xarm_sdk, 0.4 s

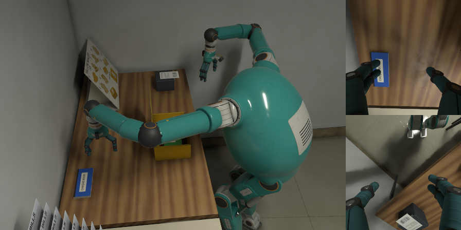R 397 -230 167, 0 1 -100, 1 100 1, 105, tips 0 -62 145, 12 60 147, -12 60 146. L 502 526 128, -1 -1 -100, -76 -65 1, 98, tips 0 58 145, 12 -57 147, -12 -57 147. Base. Camera -449 1279 1238, 46 -63 -62, -82 -57 -3
right.set_servo_cartesian([396.7, -230.1, 167.1, 179.7, 0.2, 179.4])
right.set_gripper_position(707)
right.move_thumb(0.0, -61.7, 145.1)
right.move_index(11.5, 60.2, 146.6)
right.move_middle(-11.5, 60.3, 146.4)
left.set_servo_cartesian([501.9, 526.2, 128.0, 179.3, -0.3, -49.3])
left.set_gripper_position(660)
left.move_thumb(0.0, 58.2, 145.5)
left.move_index(11.5, -56.6, 147.0)
left.move_middle(-11.5, -57.0, 147.1)
base.move(0.0, 0.0, 0.0)

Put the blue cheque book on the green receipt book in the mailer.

right.set_servo_cartesian([396.6, -230.0, 167.3, 179.7, 0.2, 179.4])
right.set_gripper_position(708)
right.move_thumb(0.0, -61.9, 145.2)
right.move_index(11.5, 60.5, 146.5)
right.move_middle(-11.5, 61.1, 146.2)
left.set_servo_cartesian([521.8, 622.7, 117.0, 179.5, -0.2, -49.3])
left.move_thumb(0.0, 58.0, 145.0)
left.move_index(11.5, -56.9, 146.9)
left.move_middle(-11.5, -57.4, 147.0)
base.move(0.1, -0.1, 0.0)
